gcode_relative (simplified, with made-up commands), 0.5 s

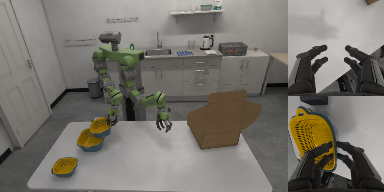R 419 304 215, 21 -21 -96, -69 66 -29, 2, tips 19 -12 145, 18 6 145, -18 7 145, -18 -11 146. L 207 674 199, 5 20 -98, 8 98 20, 45, tips 19 31 147, 18 -30 147, -18 -30 146, -18 31 146. Base. Camera 1134 1350 1102, -64 -60 -47, -66 75 -6

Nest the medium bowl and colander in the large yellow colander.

T1 G91 G1 X0.2 Y0.2 Z0.0 A0.0 B0.0 C0.0 S0.0
T2 G91 G1 X0.0 Y-0.2 Z0.2 A0.0 B0.0 C0.0 S45.6
M100 (base) 41.3 13.8 -7.0
